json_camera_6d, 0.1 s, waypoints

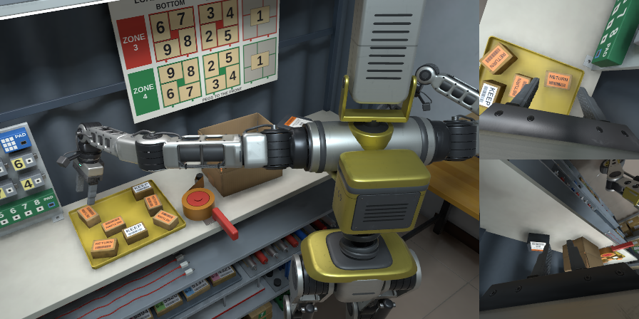R 475 -148 1336, -54 58 62, -13 67 -73, 30. L -482 109 1208, -23 90 37, -66 -43 62, 75. Base. Camera 890, -3 -81 -59
{"right": {"position": [0.475, -0.148, 1.336], "rotation": [0.835, 0.470, 0.287, -0.126, 0.670, -0.732], "gripper": 0.030}, "left": {"position": [-0.482, 0.109, 1.208], "rotation": [-0.717, 0.103, -0.689, -0.658, -0.425, 0.621], "gripper": 0.075}, "base": [0.000, 0.000, 0.000]}

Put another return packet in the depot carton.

{"right": {"position": [0.476, -0.147, 1.336], "rotation": [0.831, 0.476, 0.288, -0.128, 0.667, -0.734], "gripper": 0.030}, "left": {"position": [-0.486, 0.110, 1.211], "rotation": [-0.715, 0.102, -0.692, -0.660, -0.424, 0.620], "gripper": 0.075}, "base": [0.000, 0.000, 0.000]}
